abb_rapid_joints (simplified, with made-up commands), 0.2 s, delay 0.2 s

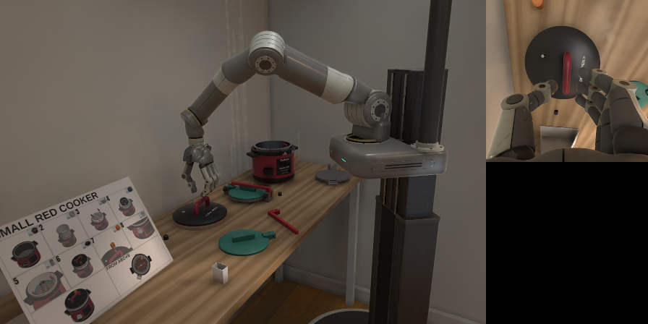R joints -14 57 -46 90 31 63 144, 639 -173 128, 0 0 -100, -87 50 0, 35, tips 0 -30 176, 30 28 178, 0 28 178, -30 29 178. Torso joints 893. Base. Camera 553 1142 607, -6 -96 -28, -100 8 -5
MoveAbsJ [-14.1,57.2,-45.7,90.5,31.0,63.1,144.2], v10, fine, tool0;
g_MoveTo 35.5;
Set_thumb [0.0,-30.4,175.7];
Set_index [30.3,28.3,177.6];
Set_middle [0.0,28.4,177.7];
Set_ring [-30.3,28.9,178.2];
Set_torso [893.4];
Set_base [0.0,0.0,0.0];

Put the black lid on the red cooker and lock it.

MoveAbsJ [-13.4,59.0,-44.4,90.2,33.0,61.2,143.6], v150, fine, tool0;
g_MoveTo 35.2;
Set_thumb [0.0,-30.4,176.4];
Set_index [30.3,28.2,177.7];
Set_middle [0.0,28.7,177.8];
Set_ring [-30.3,29.2,178.1];
Set_base [0.1,0.0,0.0];
